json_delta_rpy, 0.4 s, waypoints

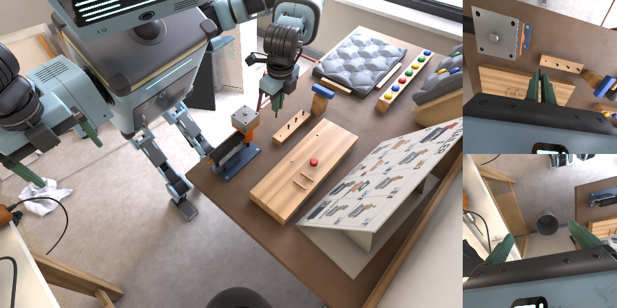R 340 -344 363, 0 0 -100, 0 100 0, 110. L 448 159 184, 0 0 -100, 0 100 0, 7. Base. Camera 787 -312 768, -45 37 -82, 71 69 -8

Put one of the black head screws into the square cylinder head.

{"right": {"position": {"x": 0.0, "y": -0.2, "z": -0.5}}, "left": {"position": {"x": -17.1, "y": -58.3, "z": 67.1}, "rotation": {"roll": 0.0, "pitch": 0.1, "yaw": 0.0}, "grip": 0.00}, "base": {"forward": -0.1, "left": 0.1, "turn_left": 0.0}}
